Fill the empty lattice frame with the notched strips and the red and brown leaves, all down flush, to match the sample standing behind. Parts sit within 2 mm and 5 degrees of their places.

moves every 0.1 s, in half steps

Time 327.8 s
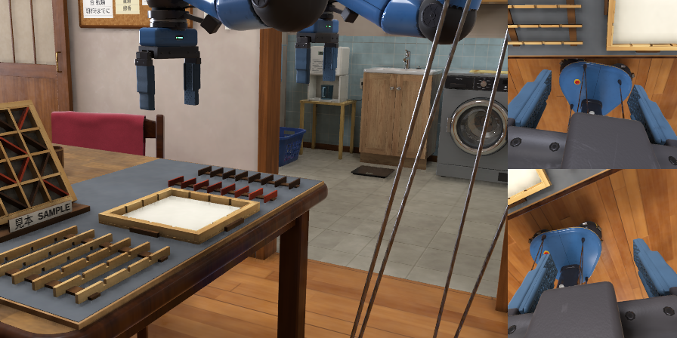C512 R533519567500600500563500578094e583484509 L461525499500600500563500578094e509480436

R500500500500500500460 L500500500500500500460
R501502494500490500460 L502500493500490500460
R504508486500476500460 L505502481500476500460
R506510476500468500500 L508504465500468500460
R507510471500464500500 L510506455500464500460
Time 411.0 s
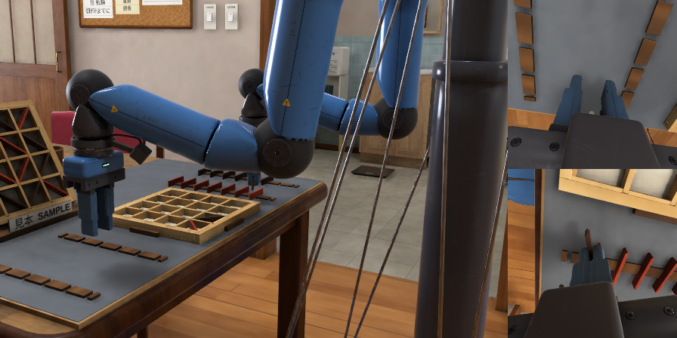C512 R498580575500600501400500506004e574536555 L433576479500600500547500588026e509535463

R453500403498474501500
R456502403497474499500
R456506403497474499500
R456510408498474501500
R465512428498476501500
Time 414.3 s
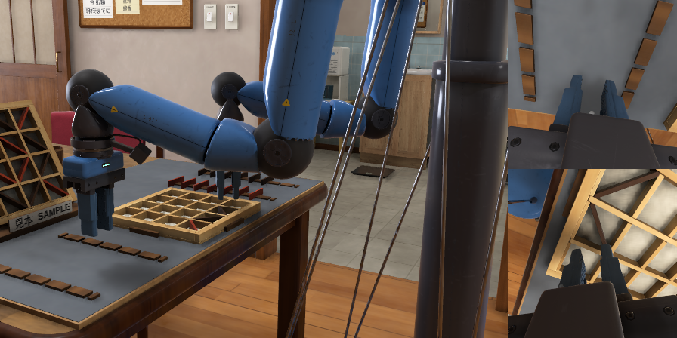C512 R486580551500600500401500488027e565535555 L433576479500600500547500588026e509535463

R533500580500536500500
R531500581500536500500
R532500583502536499500
R533502580502536499500
R533508580500536500500
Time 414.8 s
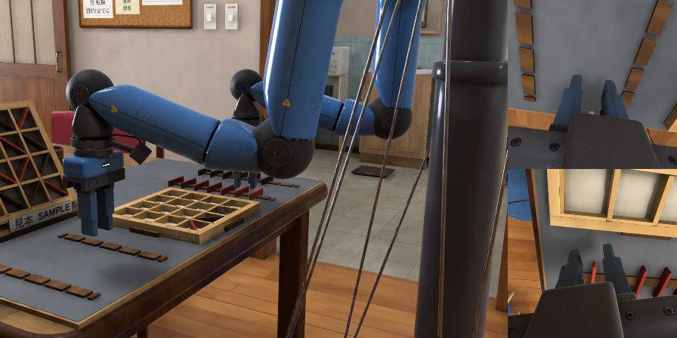C512 R495581573500600500403500524027e572536555 L433576479500600500547500588026e509535463

R530512579500534500500
R523514563502530499500
R514512538502526499500
R508506518502516499500
hold
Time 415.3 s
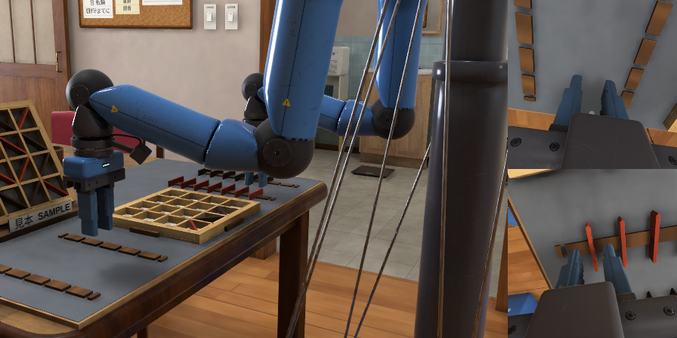C512 R501583587500600499412500548027e573536555 L433576479500600500547500588026e509535463

hold
hold
R500518500
R499534498
R499528498
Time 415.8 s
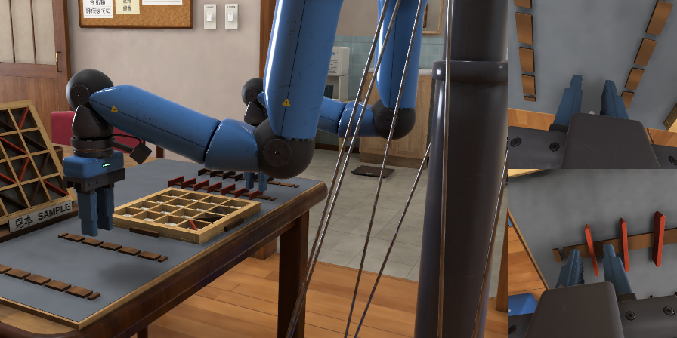C512 R501586587500600500412500548027e573536555 L433576479500600500547500588026e509535463

R500516500
hold
hold
R500500500500500500473
hold
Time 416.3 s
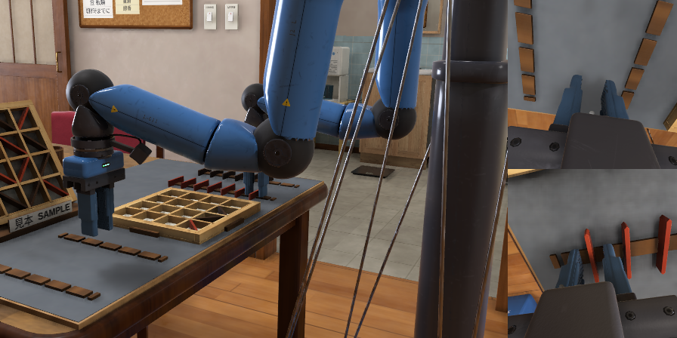C512 R501590587500600500412500548027e573536554 L433576479500600500547500588026e509535463

hold
hold
hold
hold
hold
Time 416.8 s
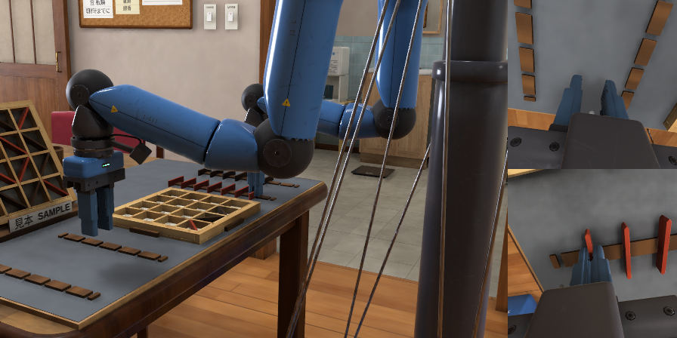C512 R500590587500600500412500548004e573536554 L433576479500600500547500588026e509535463

hold
R500478500
R499458498500502500500
R494458485500514500500
R491470471500528500500
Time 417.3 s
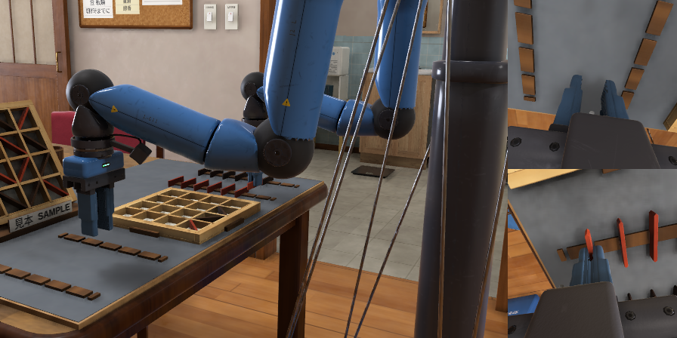C512 R500582585500600500416500554004e573536555 L433576479500600500547500588026e509535463

R485482456500532500500
R482494446500534500500
R480498443500536500500
R481500440498536501500
R481500440498536501500
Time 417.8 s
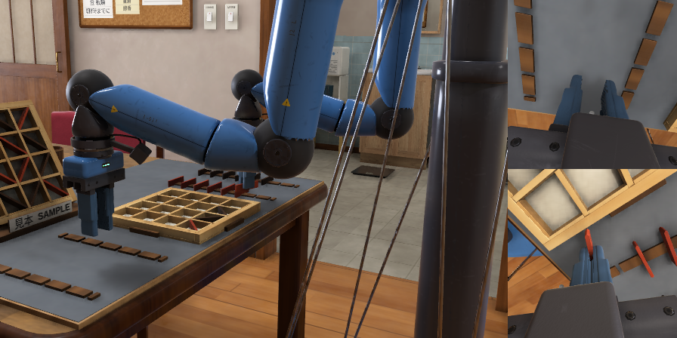C512 R494581569500600501439499579004e572536555 L433576479500600500547500588026e509535463

R480500443498536501500
R480506443498536501500
R481510444498534501500
R483512457500530500500
R490510474499526498500
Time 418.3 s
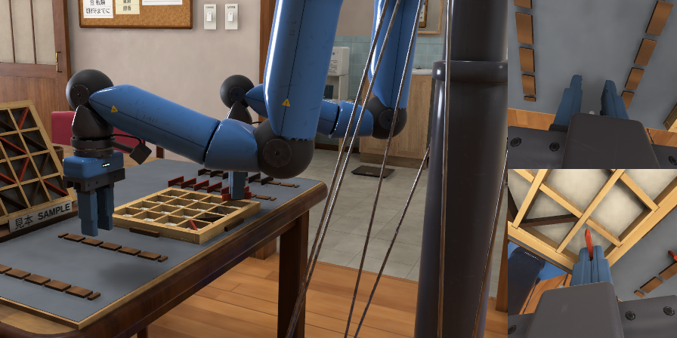C512 R489583556500600501467499594004e569536556 L433576479500600500547500588026e509535463

R496506489498514501500
R500502496498504501500
hold
hold
R499500503
R499502503
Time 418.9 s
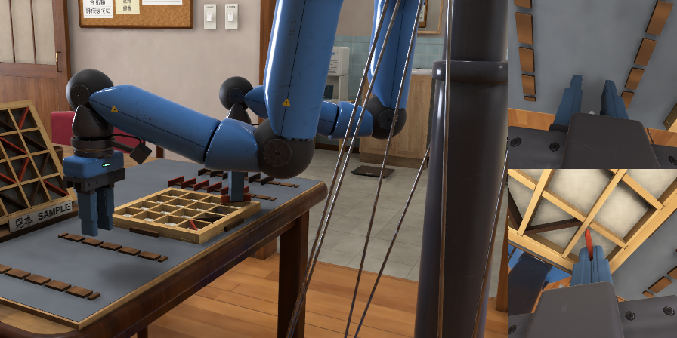C512 R489583555500600500471500596004e568536556 L433576479500600500547500588026e509535463

R498506501
R500510500
R500514500
R500516500
R500516500
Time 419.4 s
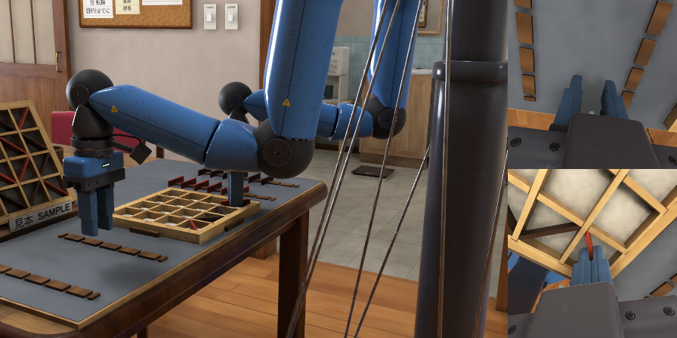C512 R489587555500600500471500596004e568536556 L433576479500600500547500588026e509535463

R502514499
hold
R500502500
hold
hold
R500502500500500500514
R500502500500500500510
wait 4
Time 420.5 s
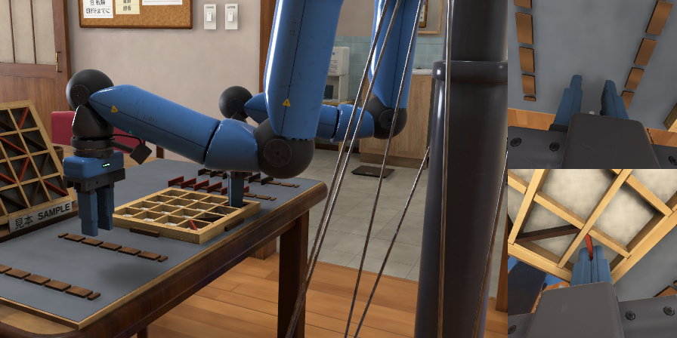C512 R489588555500600500471500596004e569536556 L433576479500600500547500588026e509535463

hold
hold
hold
hold
R501476502
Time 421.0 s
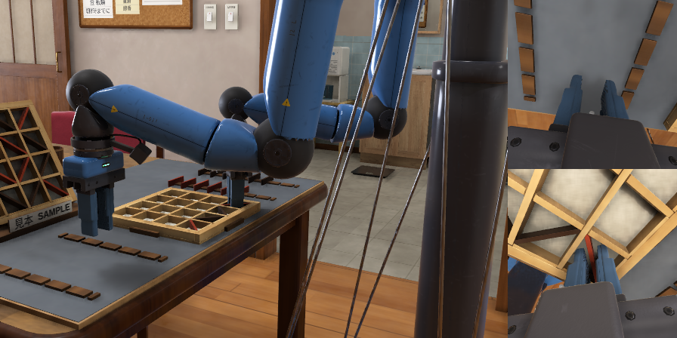C512 R489588555500600500471500596014e569536556 L433576479500600500547500588026e509535463

R503454505500498500513
R506460524500488500500
R514476550500478500500
R521488575500472500500
R527496595502470499500
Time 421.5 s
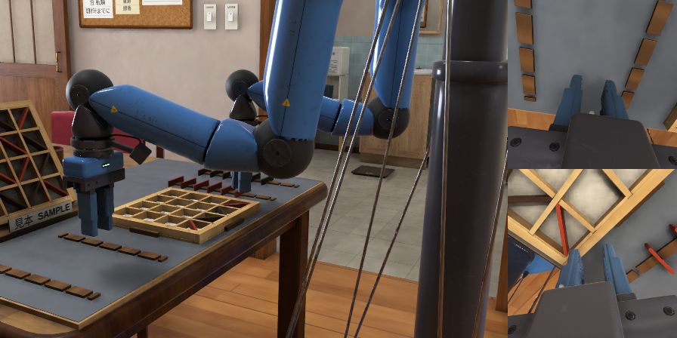C512 R493580568500600499455500589027e570536556 L433576479500600500547500588026e509535463

R529500603502470499500
R529500603500470500500
R529500603502470499500
R529500603503470501500
R529500603503470501500
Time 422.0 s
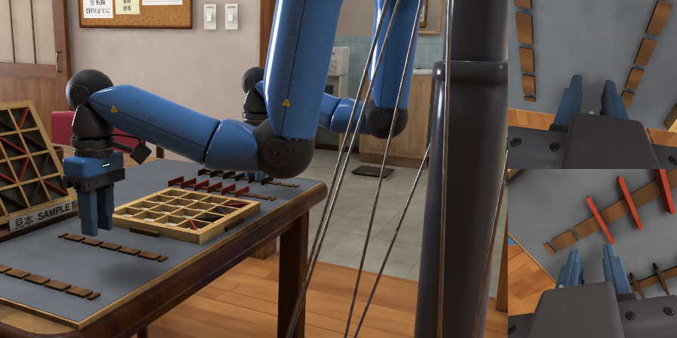C512 R501580596499600499431500572027e569536556 L433576479500600500547500588026e509535463

R529502603502470499500
R528506604502468499500
R528512601502470499500
R522514577502474499500
R514510550502478499500
